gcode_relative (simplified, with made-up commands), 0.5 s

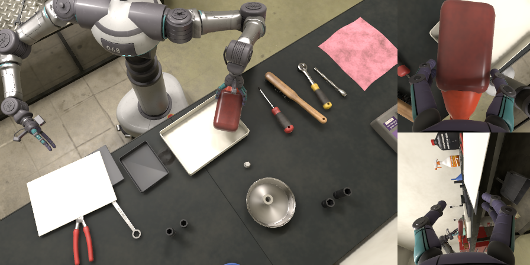R 451 -169 48, 56 82 -11, -6 -9 -99, 50, tips 0 -31 96, 8 30 97, -8 31 97. L 204 388 108, 36 1 -93, -1 -100 -2, 77, tips 0 44 96, 8 -43 97, -8 -44 97. Camera 651 369 965, -34 -7 -94, -19 98 0

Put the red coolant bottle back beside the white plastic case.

T2 G91 G1 X10.7 Y-28.8 Z-8.2 A-0.4 B3.1 C-17.7 S61.7
